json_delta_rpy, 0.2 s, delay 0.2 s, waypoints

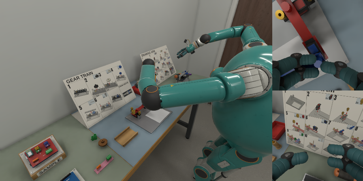R 528 -267 235, 72 27 -63, 36 -93 1, 30, tips 0 -24 129, 12 23 131, -12 23 131. L 467 226 83, -1 0 -100, 83 -56 0, 3, tips 0 13 129, 12 -10 130, -12 -5 129. Base. Camera 38 826 589, 57 -65 -51, -76 -65 -2

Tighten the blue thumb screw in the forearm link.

{"right": {"position": {"x": -0.2, "y": 0.1, "z": 0.2}, "thumb": {"thumb_x": 0.0, "thumb_y": -0.8, "thumb_z": -0.6}, "index": {"index_x": 0.0, "index_y": 0.1, "index_z": -0.1}, "middle": {"middle_x": 0.0, "middle_y": 0.5, "middle_z": -0.2}}, "left": {"position": {"x": -3.7, "y": 4.4, "z": 0.1}, "rotation": {"roll": -0.5, "pitch": -0.1, "yaw": -52.1}, "grip": 0.00, "thumb": {"thumb_x": 0.0, "thumb_y": -10.2, "thumb_z": -5.9}, "index": {"index_x": 0.0, "index_y": 9.5, "index_z": -4.9}, "middle": {"middle_x": 0.0, "middle_y": 4.2, "middle_z": -2.3}}, "base": {"forward": -0.2, "left": 0.1, "turn_left": 0.0}}
